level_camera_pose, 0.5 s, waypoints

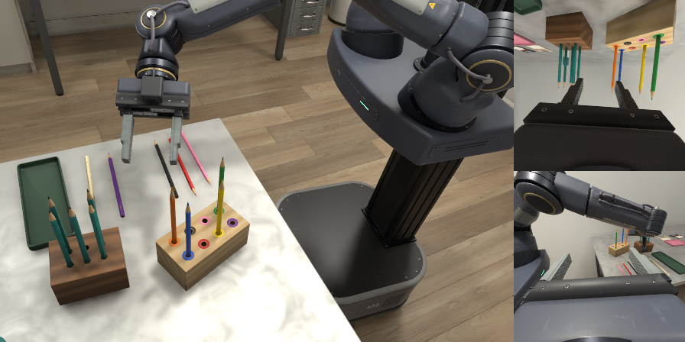R 4 372 870, 23 7 -97, -97 -2 -23, 110. L -115 458 469, 5 44 -90, 100 0 5, 60. Camera 628, 8 71 70, 99 -11 0
R501593467523507403403498477110 L471615367505544410600500505060

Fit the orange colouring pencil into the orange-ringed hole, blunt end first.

done
